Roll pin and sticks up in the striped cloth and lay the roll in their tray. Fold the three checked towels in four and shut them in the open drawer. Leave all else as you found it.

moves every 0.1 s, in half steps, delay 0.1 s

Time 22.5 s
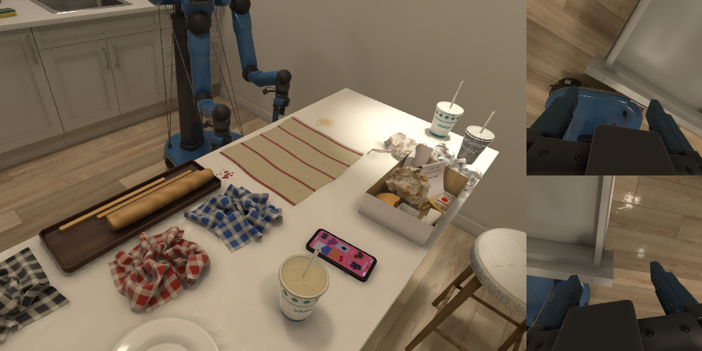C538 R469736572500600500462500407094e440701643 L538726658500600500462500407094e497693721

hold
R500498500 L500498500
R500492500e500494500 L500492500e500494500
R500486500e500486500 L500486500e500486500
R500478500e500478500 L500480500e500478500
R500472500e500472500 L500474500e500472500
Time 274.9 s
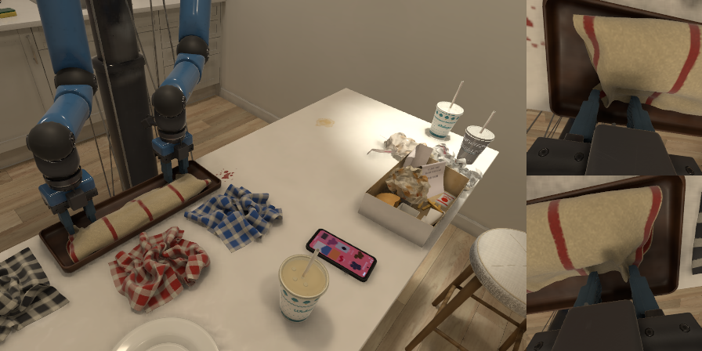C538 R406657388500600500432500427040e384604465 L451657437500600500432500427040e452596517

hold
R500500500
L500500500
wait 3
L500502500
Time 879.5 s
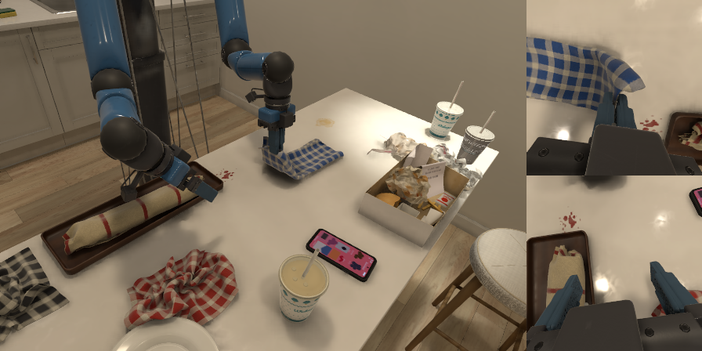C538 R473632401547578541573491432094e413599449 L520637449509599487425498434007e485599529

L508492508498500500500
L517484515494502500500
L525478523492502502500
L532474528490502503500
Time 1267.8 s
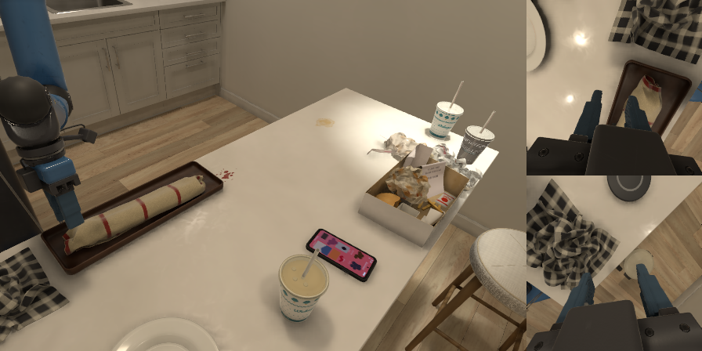C538 R377624313522597487526482405054e313607367 L417627363515597481424523560034e378607439

R500518498494466508495 L488510469502506504500
R498518500497466510500 L488510469502506504500
R498516500497468510495 L490510470504506502500
R498518500496468508500 L490510470504506502500
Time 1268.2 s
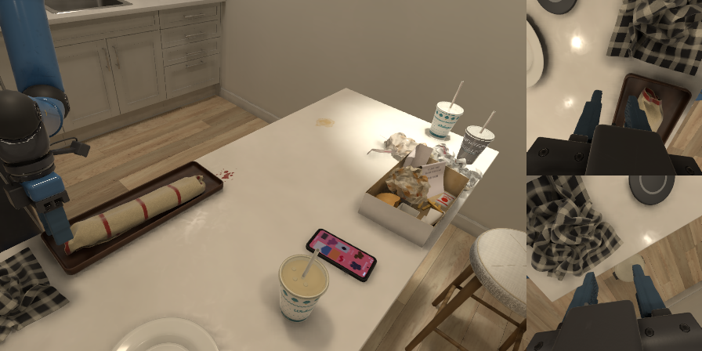C538 R377629312518598490553482417044e314606367 L415630355512598484427519565034e379604432

R500518498496468508495 L488508471502506504500
R500514498496474506500 L491506474502506504500
R500508500496482504495 L493504482
R498504500498490502500 L496502492500502500500
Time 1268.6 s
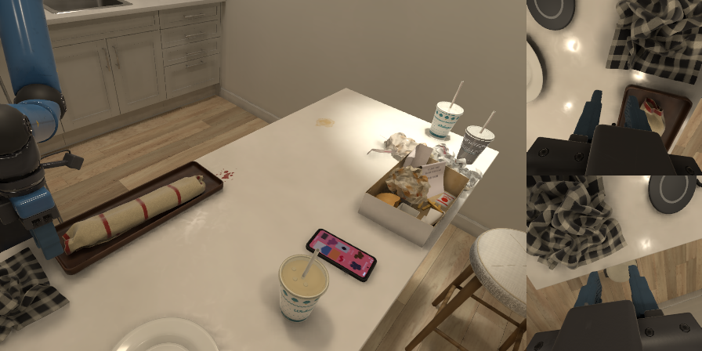C538 R377632312515598491570483430034e314606367 L413632350509599486429516568034e379602428

hold
hold
R500500502
R502502500 L500502498
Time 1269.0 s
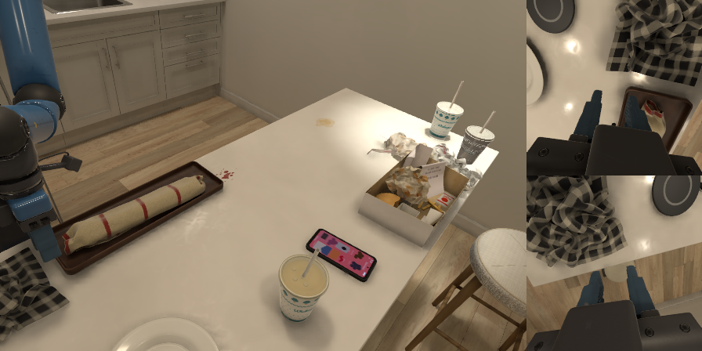C538 R377632312515598491571483431034e314606367 L412632350509599485429517568034e379602428

R510512495502496502500 L501512490502502502500
R520524491502494506500 L501526480504504502500
R529538486502490508500 L500540470508506504500
R533548484505488510500 L502550464510506505500
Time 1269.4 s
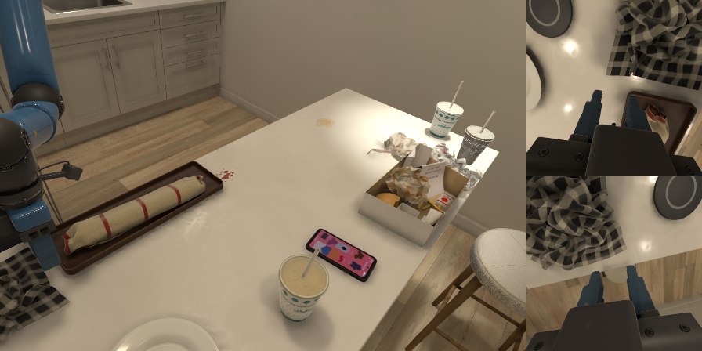C538 R381637310512599493574486434034e318604365 L413637346507599489431513571034e380600424

R531550484507488512500 L502550466508508506500
R525546487507488512500 L501546474508508506500
R516542493505488510500 L499542484508506504500
R508538498502488508500 L500538492506506504500
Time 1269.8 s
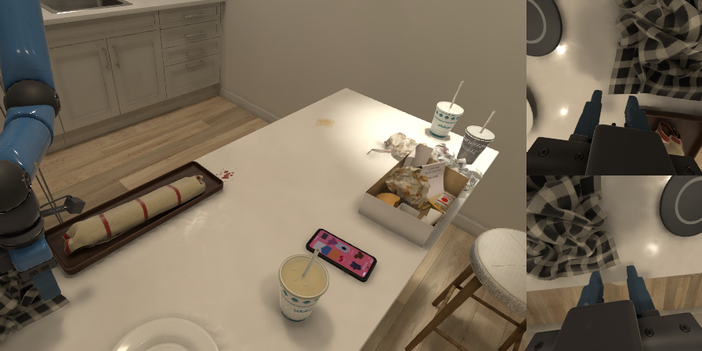C538 R387647307504600498580496441034e323601360 L413647340503600495434505575034e382595418

R502534500 L498534498504504504500
R500530502502498502500 L500530500
R498530502 L500528502500500500500
R500526500 L500526500502500500500
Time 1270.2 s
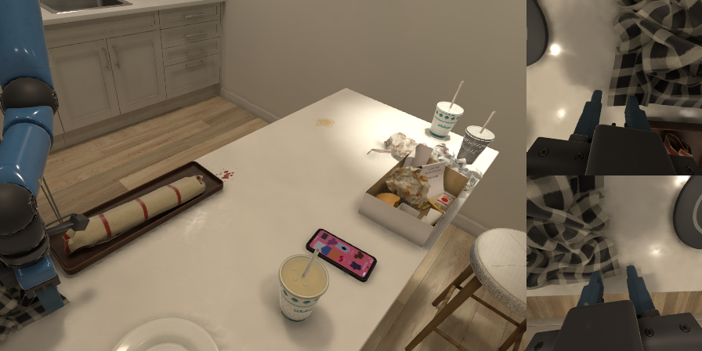C538 R387655307501600500583500444034e326599359 L413655339501600498436502576034e384593415

R500520500 L500520500
R500512500500500502500 L500512500
hold
hold
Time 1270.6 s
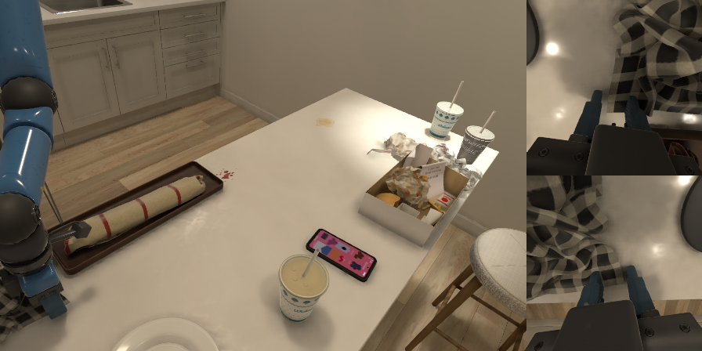C538 R387659307500600500583500444034e326599359 L413659339501600499436501577034e384592414

hold
hold
R500502500
R500504500 L500502500
R500506500 L500504500
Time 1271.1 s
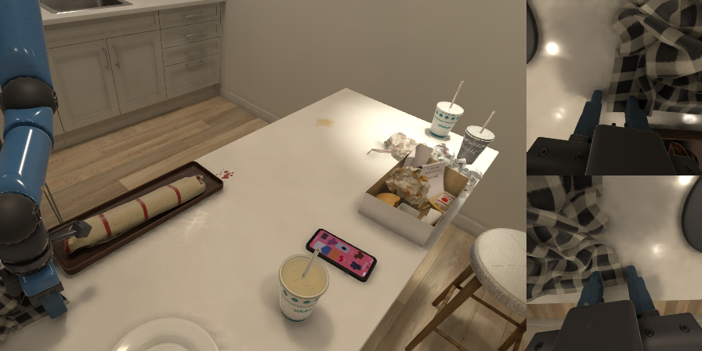C538 R387659307500600500583500444034e326599359 L413659339501600499436501576034e384592414

R500506500 L500504500
R500506500 L500502500
R498508500 L500502500
R498508500500500498495 L500504498500500500495
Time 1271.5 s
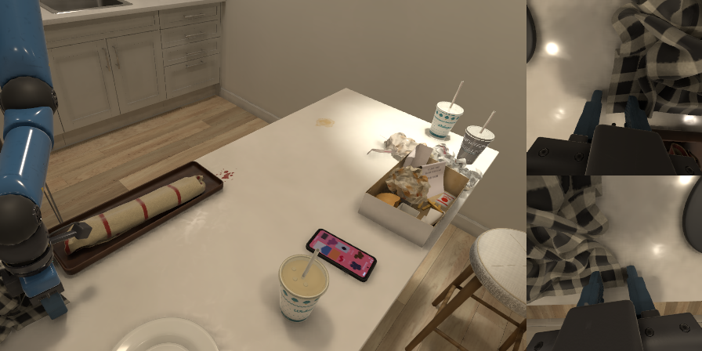C538 R387660307500600500583500444034e326598358 L413659339501600499436501576034e384592414

L500504498
hold
R500508500500500500496
R500506500
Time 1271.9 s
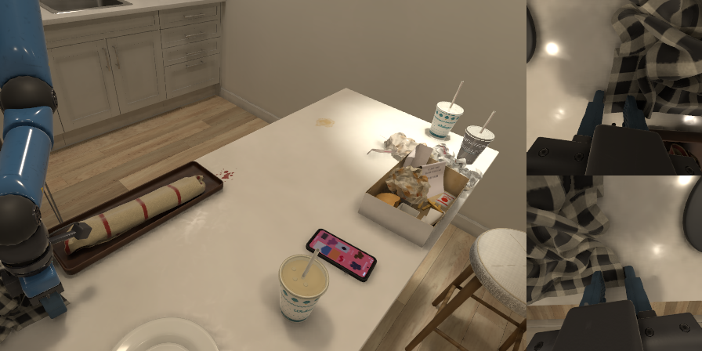C538 R387660307500600500583500444028e326599359 L413659339501600499436501577029e384592413

L500506500
hold
R500508500
L500506500500500500503
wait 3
L500506500500500502496
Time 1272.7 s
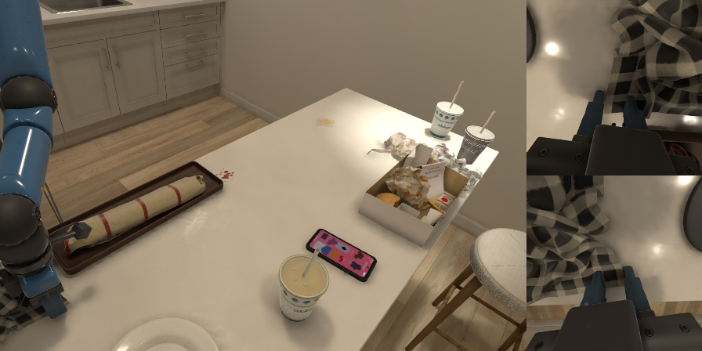C538 R387660307500600500583500444028e326599359 L413659339501600499436501577032e384592413

hold
L500508500500500500500
L500508500500500500506
R500506500
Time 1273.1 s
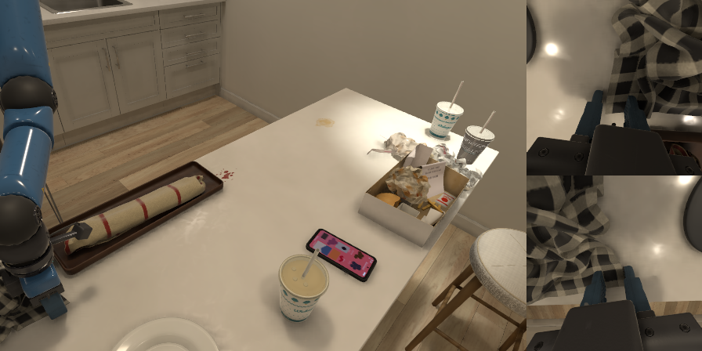C538 R387660307500600500583500444028e326599359 L413659339500600499436501577029e384591413

hold
R502508500500500500495 L500506500500500500495
hold
R500508500
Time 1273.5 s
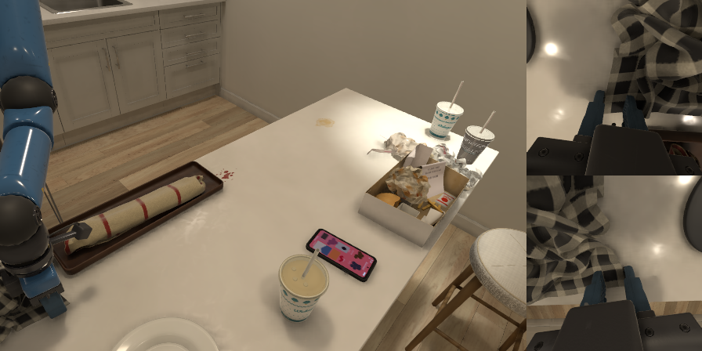C538 R387660307500600500583500444023e326599359 L413659339500600499436501577028e384591413

R500508500502500500497
L502508500500500500497
hold
R500508498500500498495 L502506500500500500495
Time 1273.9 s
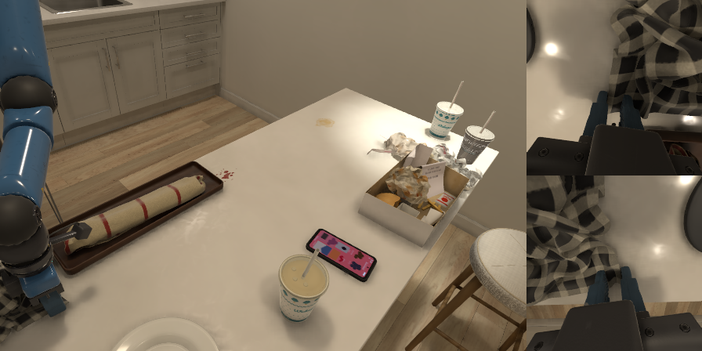C538 R387660307500600500583501444021e326598358 L413659339500600499436501577020e384591413

hold
R500508500500500500495 L500508500500500500495
hold
R502508500500500500497 L500508500500500500497
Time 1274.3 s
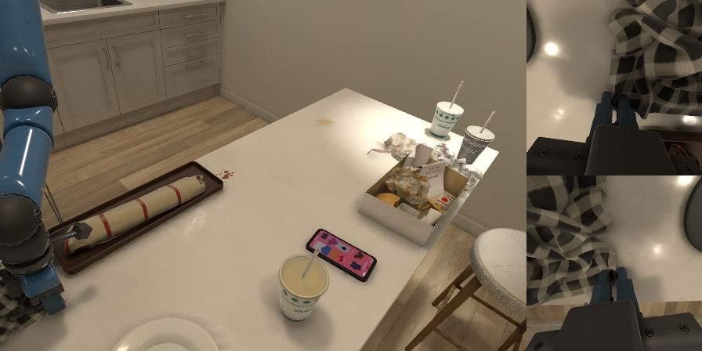C538 R387660307500600500583500444011e326599359 L413659339500600499436501576011e384591413

hold
R500510500500500500497
L500506500
R500508500 L500508500500500500497
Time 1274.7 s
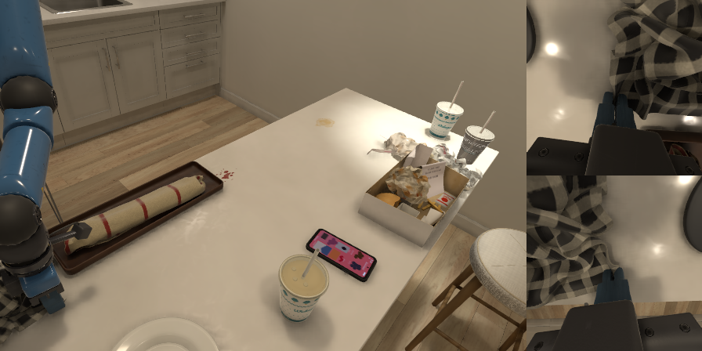C538 R387660307500600500583500444003e326599359 L413659339500600499436501576007e384591413

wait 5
R500510500
hold
hold
R500500498500500498500 L500498500
R500488498 L500486500498500500500
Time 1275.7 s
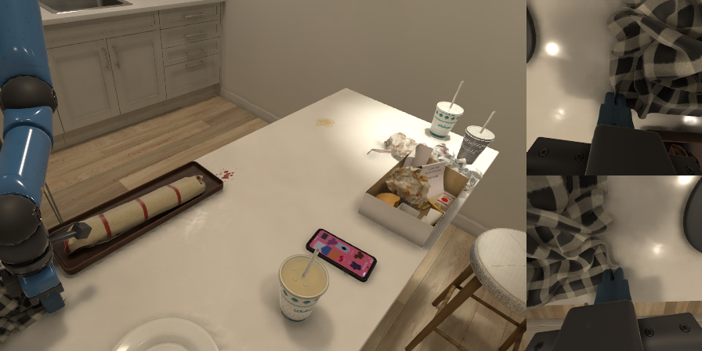C538 R387659307500600500583500444003e326599359 L413659339501600499436501577003e384592414

R498470498498502498500 L498470498496498498500
R496456498496502496500 L496456500496498496500
R492452498496502496500 L496450502496498496500
R490450497496502496500 L496450504496498494500
